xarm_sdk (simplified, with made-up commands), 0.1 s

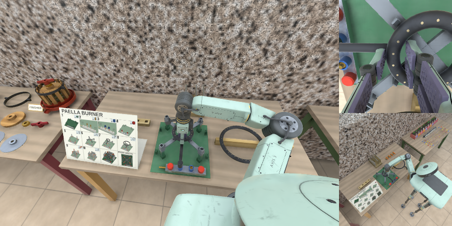R 586 191 126, -1 0 -100, 100 3 -1, 29. Base. Camera 131 168 785, 68 13 -72, 15 -99 -3
arm.set_servo_cartesian([586.3, 191.2, 126.4, -179.5, -0.1, 91.7])
arm.set_gripper_position(203)
base.move(0.0, 0.0, 0.0)

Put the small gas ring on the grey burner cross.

arm.set_servo_cartesian([586.3, 191.2, 126.0, -179.3, -0.1, 91.7])
arm.set_gripper_position(262)
base.move(0.0, 0.1, 0.0)
